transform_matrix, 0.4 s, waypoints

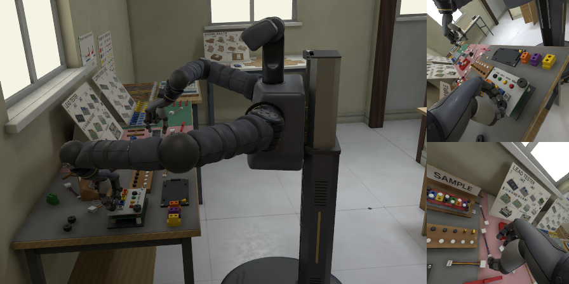R 486 -76 163, 0 0 -100, 97 -25 0, 29, tips 15 16 124, 15 78 126, 6 43 74, -10 40 66, -22 39 60. L 512 335 73, 1 0 -100, 21 98 0, 15, tips 16 -33 124, 23 -64 125, 6 -61 124, -10 -40 60, -21 -40 54. Base. Camera 9 1351 659, 17 -92 -35, -99 -17 -4
right matrix: 0.253 0.967 -0.001 0.486 0.967 -0.253 -0.002 -0.076 -0.002 0.000 -1.000 0.163; gripper: 0.029; thumb: 0.015 0.016 0.124; index: 0.015 0.078 0.126; middle: 0.006 0.043 0.074; ring: -0.010 0.040 0.066; little: -0.022 0.039 0.060
left matrix: -0.979 0.206 0.009 0.512 0.206 0.979 -0.001 0.335 -0.009 0.001 -1.000 0.073; gripper: 0.015; thumb: 0.016 -0.033 0.124; index: 0.023 -0.064 0.125; middle: 0.006 -0.061 0.124; ring: -0.010 -0.040 0.060; little: -0.021 -0.040 0.054
base: 0.000 0.000 0.000

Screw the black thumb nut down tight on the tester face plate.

right matrix: 0.253 0.967 -0.002 0.486 0.967 -0.253 -0.001 -0.076 -0.002 -0.001 -1.000 0.163; index: 0.015 0.077 0.125; middle: 0.006 0.043 0.073; ring: -0.010 0.041 0.065; little: -0.021 0.039 0.060
left matrix: -0.440 0.898 -0.002 0.511 0.898 0.440 -0.002 0.335 -0.001 -0.002 -1.000 0.072; gripper: 0.000; thumb: 0.016 -0.038 0.123; index: 0.023 -0.060 0.124; ring: -0.010 -0.041 0.059
